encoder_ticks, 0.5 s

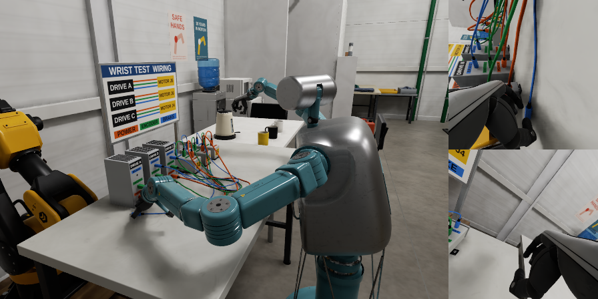R joints 133 70 -91 77 76 -71 30, 632 -527 227, 20 3 -98, 92 -36 18, 16, tips 17 25 107, 17 68 108, 6 43 74. L joints 85 62 -70 93 69 -35 -46, 699 340 12, 64 30 -71, -42 91 0, 13, tips 17 -27 107, 17 -67 108, 6 -44 74. Torso joints 144. Base. Camera 29 1038 530, 39 -87 -30, -92 -40 -2
3566,2846,1013,2928,2909,1238,2386,16,17,25,107,17,68,108,6,43,74,3010,2748,1246,3101,2832,1651,1524,13,17,-27,107,17,-67,108,6,-44,74,144,0,0,2048

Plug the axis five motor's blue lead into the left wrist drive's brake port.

3566,2846,1013,2928,2909,1238,2387,16,17,25,107,17,69,108,6,44,73,2996,2745,1243,3094,2826,1666,1522,8,17,-33,106,17,-62,108,6,-44,74,144,0,0,2048
